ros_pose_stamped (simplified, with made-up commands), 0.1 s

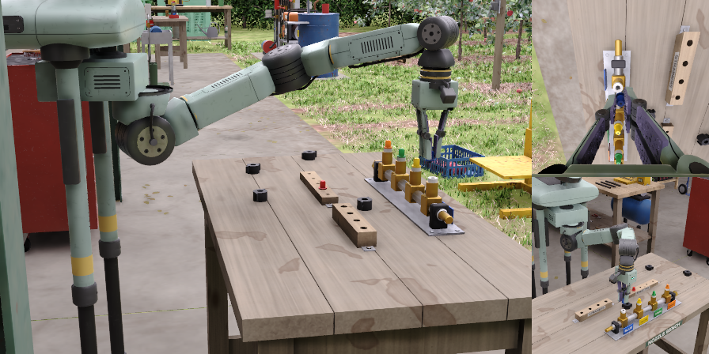R 845 -64 166, -1 0 -100, -99 -15 1, 12. Base. Camera 473 -1619 518, 1 97 -26, 100 -1 -1
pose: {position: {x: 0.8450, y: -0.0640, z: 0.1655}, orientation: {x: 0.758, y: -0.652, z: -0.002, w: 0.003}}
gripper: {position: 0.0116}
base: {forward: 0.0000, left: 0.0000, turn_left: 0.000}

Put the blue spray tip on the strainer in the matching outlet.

pose: {position: {x: 0.8508, y: -0.0690, z: 0.1643}, orientation: {x: 0.758, y: -0.652, z: 0.002, w: 0.001}}
gripper: {position: 0.0080}
base: {forward: -0.0002, left: -0.0001, turn_left: 0.000}
